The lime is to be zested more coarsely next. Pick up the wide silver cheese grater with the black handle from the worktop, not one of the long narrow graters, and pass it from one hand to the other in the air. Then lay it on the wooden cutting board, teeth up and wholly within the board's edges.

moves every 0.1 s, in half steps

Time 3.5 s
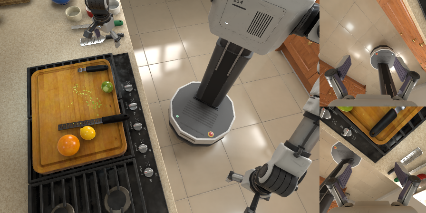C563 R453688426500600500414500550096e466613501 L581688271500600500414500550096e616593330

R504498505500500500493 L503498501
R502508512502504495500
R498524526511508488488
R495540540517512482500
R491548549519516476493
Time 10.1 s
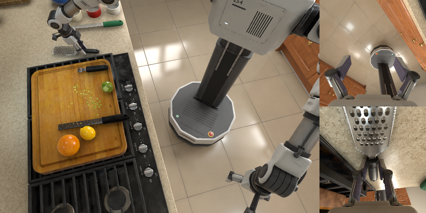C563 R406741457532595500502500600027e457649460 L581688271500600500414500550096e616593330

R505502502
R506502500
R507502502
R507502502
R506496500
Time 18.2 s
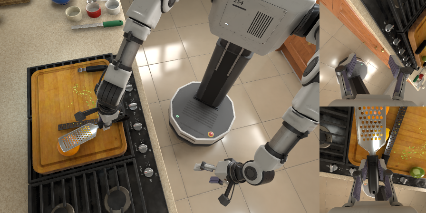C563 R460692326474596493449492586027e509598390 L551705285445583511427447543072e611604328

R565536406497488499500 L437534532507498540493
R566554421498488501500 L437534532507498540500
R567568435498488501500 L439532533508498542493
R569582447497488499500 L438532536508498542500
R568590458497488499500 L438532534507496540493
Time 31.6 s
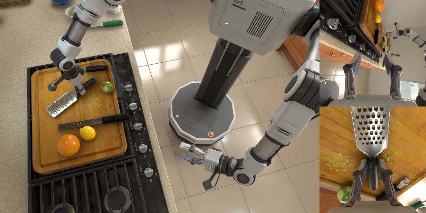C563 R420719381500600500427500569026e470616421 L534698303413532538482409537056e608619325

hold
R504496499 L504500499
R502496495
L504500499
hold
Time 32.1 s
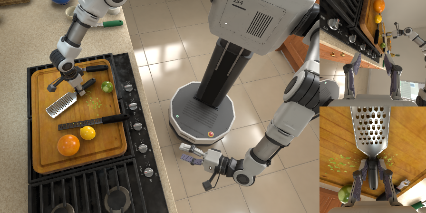C563 R420719380500600500427500568026e470617420 L534699303413532538482409537056e608619325

L504498501
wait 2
R504498501
R504502501
R503506501
R503506503
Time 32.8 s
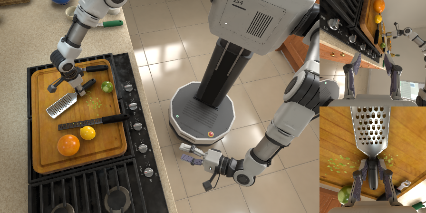C563 R420720380500600500427500569026e470618419 L534699303413532538482409537056e608619325

R503506503
R505506502
R505508502
R504496501
hold
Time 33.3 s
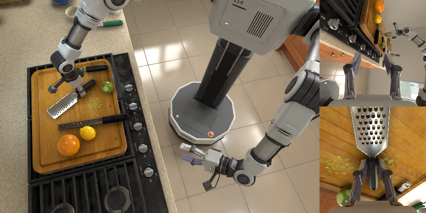C563 R420721380501600500427500568026e470619419 L534699303413532538482409537056e608619325

hold
R503496503
hold
hold
R504496501500500500530
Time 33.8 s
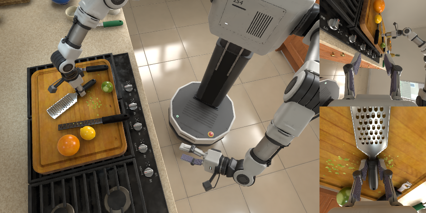C563 R420721380500600500427500569026e470618419 L534699303413532538482409537056e608619325

hold
hold
hold
R503488503
R503458503
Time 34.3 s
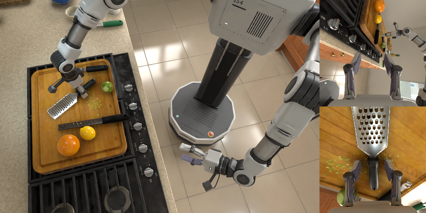C563 R420720380500600500427500568056e470618419 L534699303413532538482409537056e608619325

R506426506
R515406512
R522404522
R532406531
R536416536
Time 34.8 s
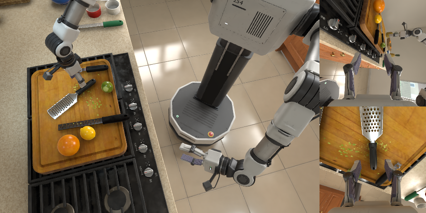C563 R423699383500600499427500568056e471600429 L534699303413532538482409537056e608619325

R535428535
R529446528
R518470517
hold
hold
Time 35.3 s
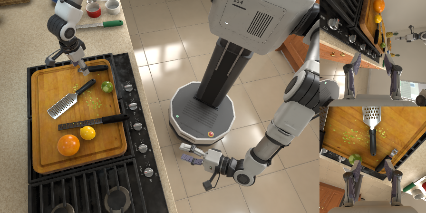C563 R429688389500600500427500569056e473590439 L534699303413532538482409537056e608619325

hold
hold
hold
R504496505
hold
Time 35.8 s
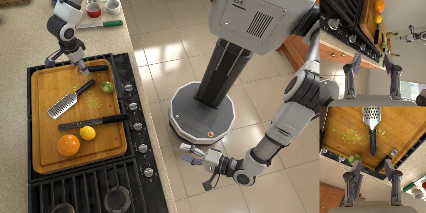C563 R428688389500600500427500569056e473590439 L534699303413532538482409537056e608619325

hold
hold
R505498502
hold
hold
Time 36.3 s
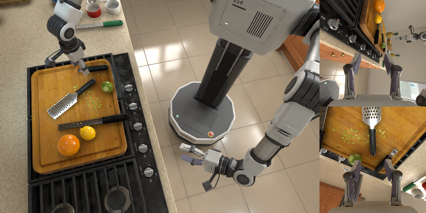C563 R429688389500600500427500569056e473590439 L534699303413532538482409537056e608619325

hold
hold
hold
hold
hold
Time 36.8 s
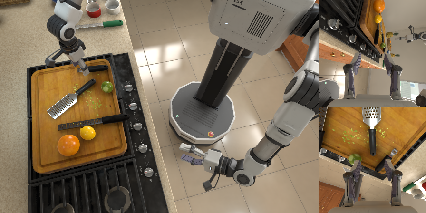C563 R429688389500600500427500569056e473590439 L534699303413532538482409537056e608619325

hold
hold
hold
hold
hold
